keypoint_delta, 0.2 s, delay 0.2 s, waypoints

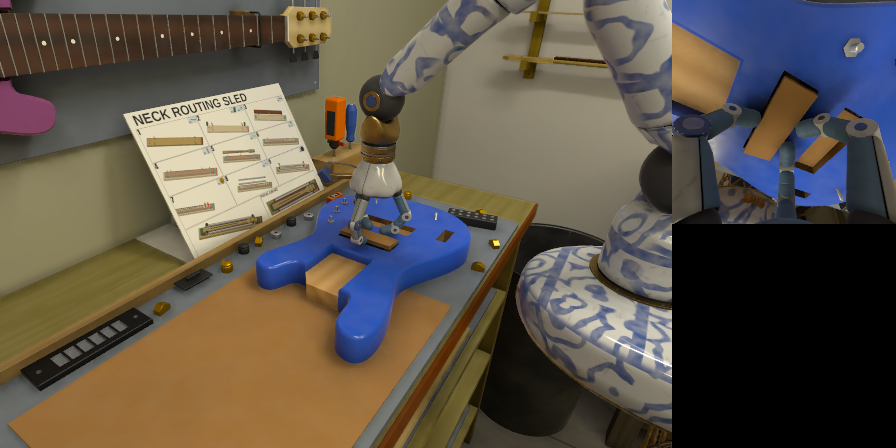R 78 397 736, 0 100 -1, 55 1 83, 36, tips 0 -36 135, 16 14 131, -16 14 131. Base. Camera 459, 1 45 89, 100 -3 0

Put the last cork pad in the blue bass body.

R500501499488500483512499521t500494508i514504506m485505505 B500500500
